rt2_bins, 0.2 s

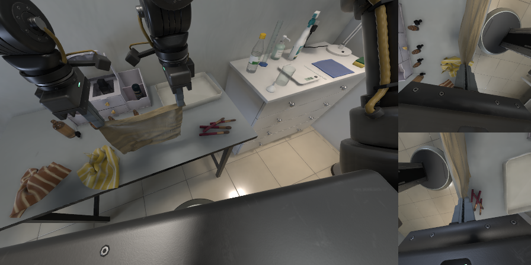R 436 -14 285, 0 0 -100, 98 17 0, 2. L 398 209 285, -1 1 -100, -98 -18 1, 2. Base. Head -11 55. Camera 126 -13 561, 55 -11 -83, -19 -98 0

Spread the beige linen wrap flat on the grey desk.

0 128 128 128 128 128 128 245 128 128 128 128 128 128 255 101 128 128 128 128
